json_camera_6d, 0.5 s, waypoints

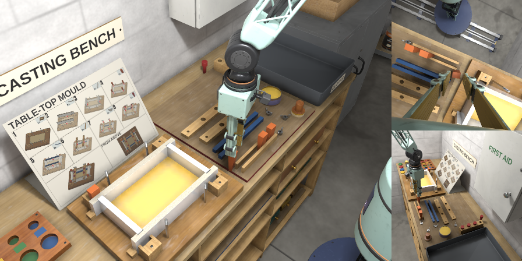R 120 43 1198, 0 72 69, -43 63 -65, 43. Camera 996, 0 -72 -70
{"arm": {"position": [0.120, 0.043, 1.198], "rotation": [0.904, 0.295, -0.309, -0.427, 0.626, -0.652], "gripper": 0.043}}

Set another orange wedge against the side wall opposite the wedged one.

{"arm": {"position": [0.119, 0.065, 1.222], "rotation": [0.904, 0.299, -0.306, -0.428, 0.634, -0.645], "gripper": 0.043}}
